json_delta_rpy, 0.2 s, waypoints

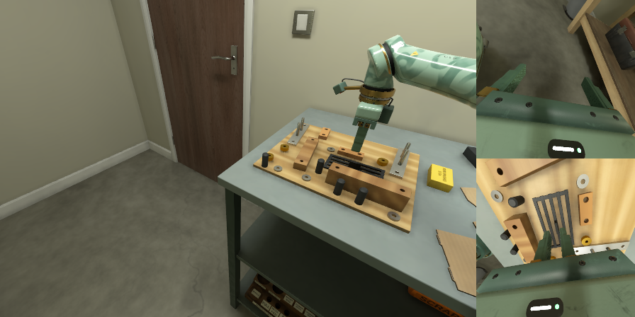R 626 -451 939, -1 0 -100, 66 -75 0, 18. L -113 357 383, -86 -8 -51, -27 91 31, 110. Base. Head -14 34. Camera 225 -22 1233, 80 -20 -56, -25 -97 0

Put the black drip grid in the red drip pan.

{"right": {"position": {"x": -4.6, "y": -4.3, "z": -16.4}, "rotation": {"roll": 0.0, "pitch": 0.0, "yaw": -0.3}}, "left": {"position": {"x": 0.1, "y": 0.0, "z": -0.1}}, "base": {"forward": 0.0, "left": 0.3, "turn_left": 0.0}}
